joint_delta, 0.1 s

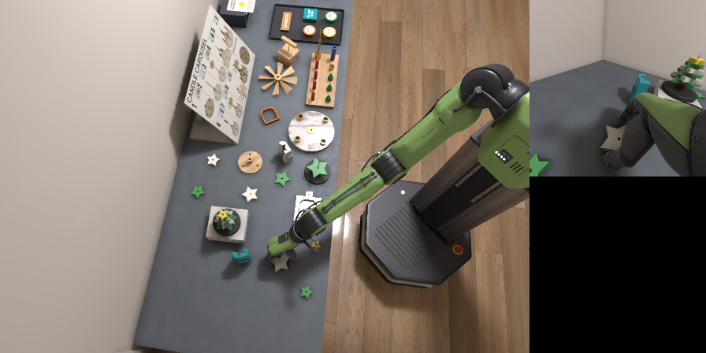R joints 32 5 53 -42 42, 689 -202 820, 23 33 -92, 82 -58 0, 35, tips 15 12 125, 15 81 125, 6 43 74, -10 40 66. Torso joints 778. Base. Camera 821 -23 2164, -19 -32 -93, -80 60 -4

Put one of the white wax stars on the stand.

R502500486513500499t501500500i500500500m500500500r500501499 B500500500
